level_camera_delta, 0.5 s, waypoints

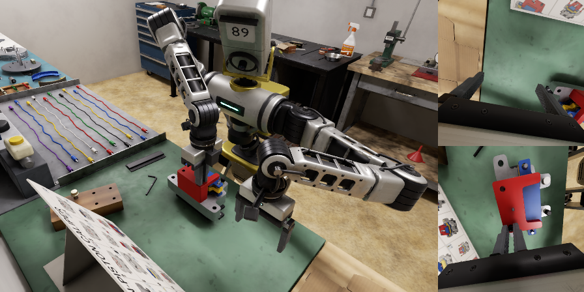R -19 521 602, 0 100 0, 65 0 76, 11. L 125 516 425, 1 100 0, -73 0 68, 110. Base. Camera 664, 3 56 83, 100 -6 0

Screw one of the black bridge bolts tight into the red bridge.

R500500500500503500515 L500500500 B500500500
